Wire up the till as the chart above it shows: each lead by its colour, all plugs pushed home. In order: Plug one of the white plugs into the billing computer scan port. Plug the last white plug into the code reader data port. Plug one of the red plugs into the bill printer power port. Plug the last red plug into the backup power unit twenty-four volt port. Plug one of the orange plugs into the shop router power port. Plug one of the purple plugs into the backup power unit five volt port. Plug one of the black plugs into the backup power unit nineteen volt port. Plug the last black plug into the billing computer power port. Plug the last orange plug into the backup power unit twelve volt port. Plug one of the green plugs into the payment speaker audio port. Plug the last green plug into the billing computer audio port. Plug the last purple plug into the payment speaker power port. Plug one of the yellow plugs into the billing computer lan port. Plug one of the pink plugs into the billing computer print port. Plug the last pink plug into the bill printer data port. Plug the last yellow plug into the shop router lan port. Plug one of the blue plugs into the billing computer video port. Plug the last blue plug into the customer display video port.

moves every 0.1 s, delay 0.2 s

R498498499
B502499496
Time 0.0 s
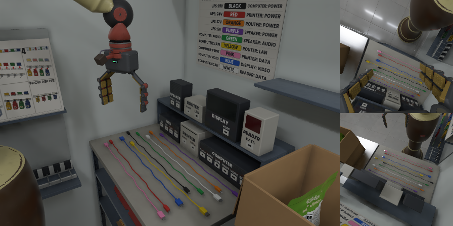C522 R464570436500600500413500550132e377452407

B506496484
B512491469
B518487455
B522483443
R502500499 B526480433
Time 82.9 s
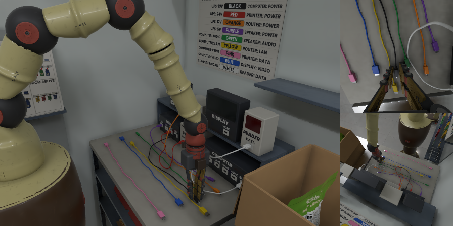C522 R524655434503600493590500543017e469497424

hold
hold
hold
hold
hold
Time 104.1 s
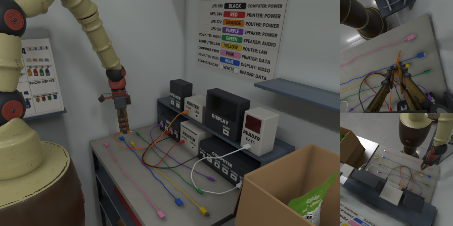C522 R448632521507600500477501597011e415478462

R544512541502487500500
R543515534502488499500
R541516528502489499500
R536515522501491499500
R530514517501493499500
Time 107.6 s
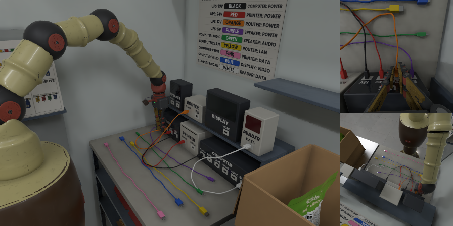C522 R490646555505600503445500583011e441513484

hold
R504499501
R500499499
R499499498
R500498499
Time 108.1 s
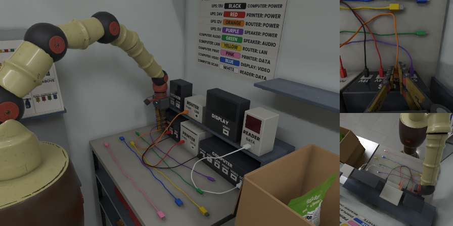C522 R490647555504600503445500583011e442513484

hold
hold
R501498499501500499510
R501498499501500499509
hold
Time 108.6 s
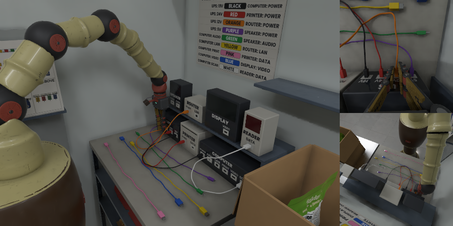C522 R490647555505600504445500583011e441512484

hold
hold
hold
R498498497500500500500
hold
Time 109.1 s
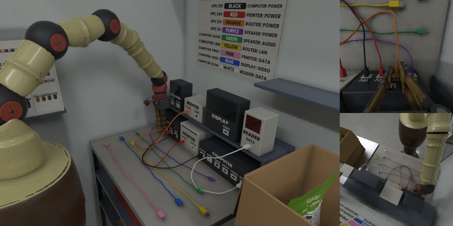C522 R491647555506600504445500583020e441511483

hold
R500498499
hold
R497493497
R492483494
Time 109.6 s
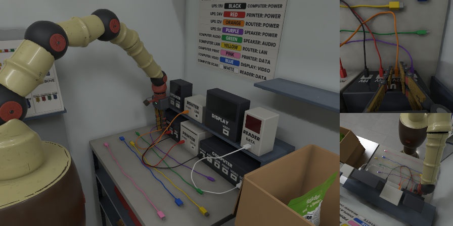C522 R491647555506600504445500583020e441511483

R486476492500497500497
R480477490500493500497
R478484491500486500497
R481492494500478500500
R484498496499474501500
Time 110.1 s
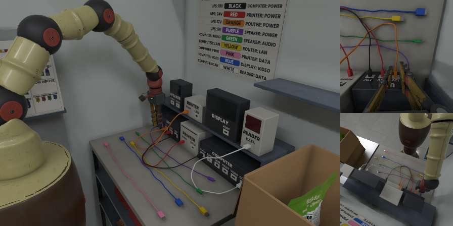C522 R483638552506600505436500577020e436501480

R486500498499472501500
R486499500500472500500
R484498500500472500500
R484497501500472500500
R485497502500472500500
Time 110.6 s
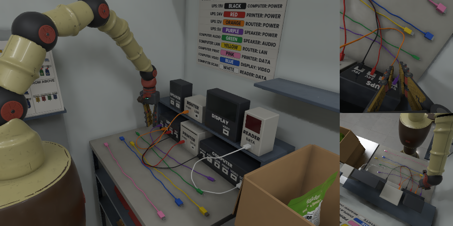C522 R475638552503600506407500536017e432499479

R486498503501472500500
R486498503500472501500
R485499503500472501500
R485499503500472500500
R484500501500473500500
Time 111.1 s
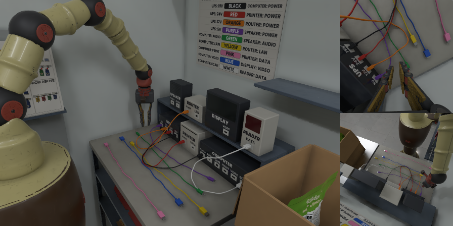C522 R467638554499600507401500485017e430498480

R484502500500475500500
R485507499501481500500
R487510500501489500500
R491510500500495501500
R495506501
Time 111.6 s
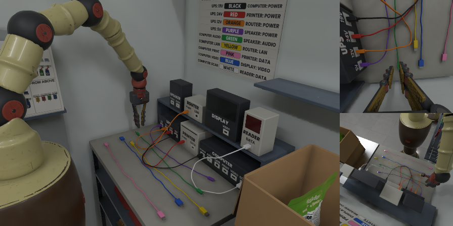C522 R459641555497600506414501449017e427500482

R498502500
hold
R499498498
hold
hold
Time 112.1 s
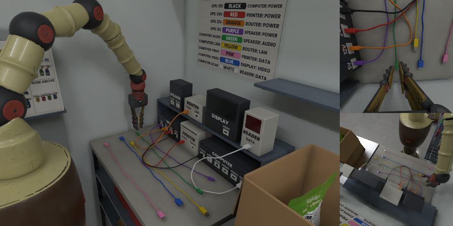C522 R458644555496600506415500448017e427501483

R500506499
R500514498
R499519498501499499500
R499518498501499499500
R499514498
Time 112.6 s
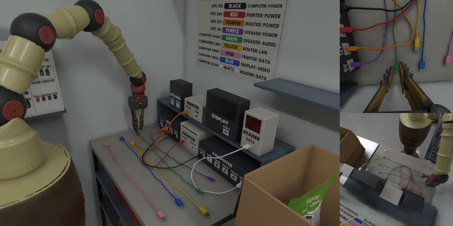C522 R458649556496600506415500447017e428505485

R499511498
R500506499
R500504498
hold
R500501498500500500483
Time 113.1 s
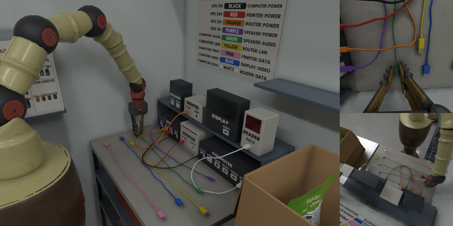C522 R458655555497600506415500447017e428509487

hold
hold
hold
hold
hold
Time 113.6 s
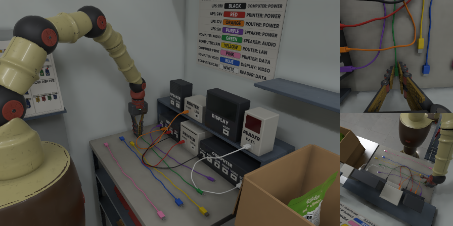C522 R458655555496600506415500447011e429509487

hold
hold
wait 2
R498490497501501500500
R494479494501503500500
R484468484500508500500
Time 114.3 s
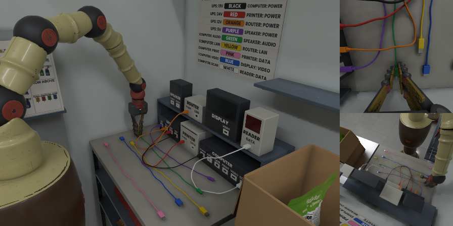C522 R458654555496600506415500448011e428508486

R472465473499514500500
R463467466499518500500
R458472462499519500500
R457476460499520501500
R458478459499521501500
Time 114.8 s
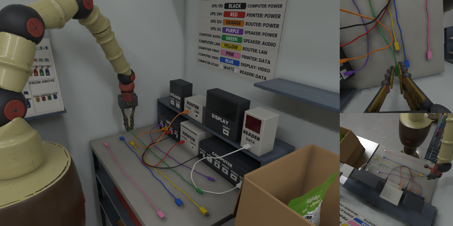C522 R443639542499600508404501471011e417489475

R464479455499521501500
R472479453499520501500
R493480457499520501500
R517481466499521501500
R539482485499521501500
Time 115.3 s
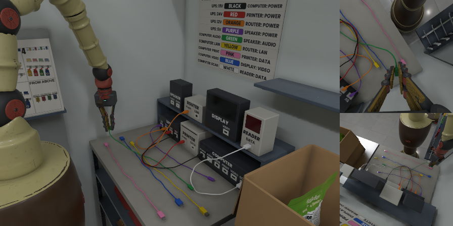C522 R428628519502600508400501507011e407473458

R553483504499521500500
R558483517498521500500
R557483521499521500500
R555483524500520499500
R555483524500520499500
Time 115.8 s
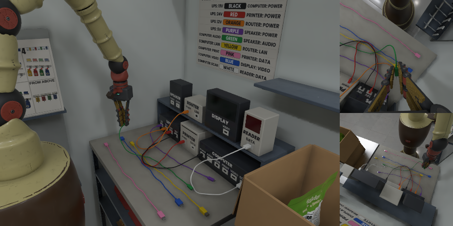C522 R453620521502600506410499544011e417473456

R555483524500521499500
R554484525500520499500
R549486523500518499500
R544488521501516499500
R537491517501514498500
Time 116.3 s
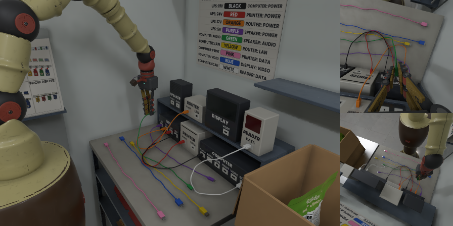C522 R481612535504600503432500573011e430480463

R531493514501511499500
R525496511501507499500
R520497509500504499500
R514498506500502499500
R508498504
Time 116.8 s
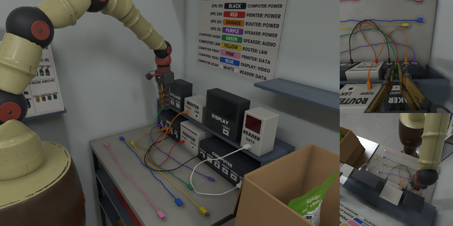C522 R496610542505600503445500584011e437487467

R505498502
R504498501
R503498500
hold
Re506504507
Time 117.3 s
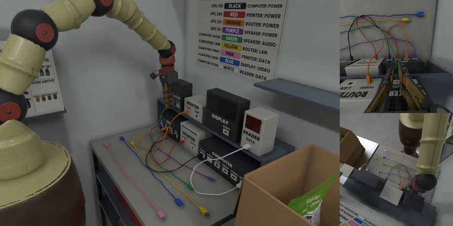C522 R501610545506600503446500584011e439490470

hold
hold
hold
hold
R501498499
R503498500
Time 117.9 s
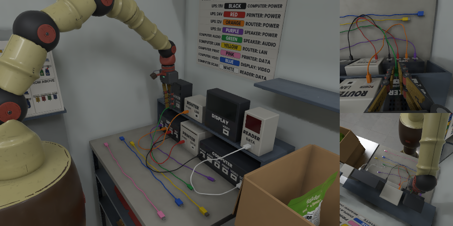C522 R501610545506600503446500584011e440490470

R504498500
R503498500
R503498501
R504498502
R508498503
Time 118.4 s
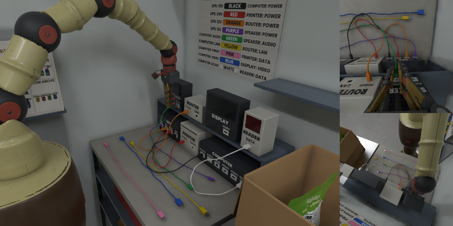C522 R503610546506600503446501584011e441491470

R512498506
R514499507
R513498506
R511498505
R509498504
